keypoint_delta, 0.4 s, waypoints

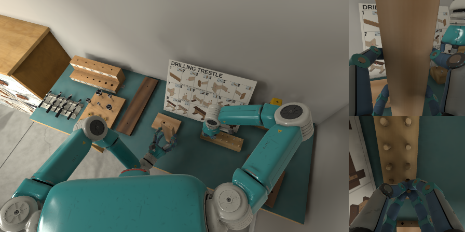R 115 959 362, 1 100 0, -93 1 -38, 1, tips 0 -6 124, 9 0 124, 0 9 124, -6 0 122. L -85 895 338, 59 0 81, 58 -70 -42, 79, tips 0 47 123, 45 0 123, 0 -45 123, -47 0 123. Base. Camera 1025, -6 90 44, 100 7 0

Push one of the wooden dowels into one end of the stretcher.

R453381497493501504509501496t501516490i474501482m501475482r519501487 L500500500492510505509489493t500456483i440497461m505560461r557497469 B500500500
